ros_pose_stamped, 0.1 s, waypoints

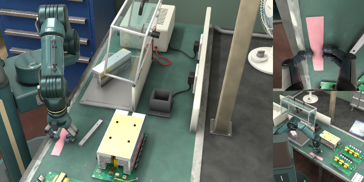R 36 -317 -2, 0 0 -100, 75 -66 0, 18, tips 0 -18 107, 10 14 108, -10 15 108. Camera -170 -1097 838, 42 65 -63, 85 -53 1
pose: {position: {x: 0.0364, y: -0.3171, z: -0.0019}, orientation: {x: -0.911, y: -0.413, z: 0.000, w: 0.001}}
gripper: {position: 0.0179}
thumb: {thumb_x: 0.0000, thumb_y: -0.0177, thumb_z: 0.1072}
index: {index_x: 0.0097, index_y: 0.0145, index_z: 0.1082}
middle: {middle_x: -0.0097, middle_y: 0.0146, middle_z: 0.1083}

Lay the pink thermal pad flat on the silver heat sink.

pose: {position: {x: 0.0366, y: -0.3173, z: 0.0034}, orientation: {x: -0.911, y: -0.413, z: 0.000, w: 0.001}}
gripper: {position: 0.0150}
thumb: {thumb_x: 0.0000, thumb_y: -0.0159, thumb_z: 0.1073}
index: {index_x: 0.0097, index_y: 0.0125, index_z: 0.1082}
middle: {middle_x: -0.0097, middle_y: 0.0133, middle_z: 0.1084}
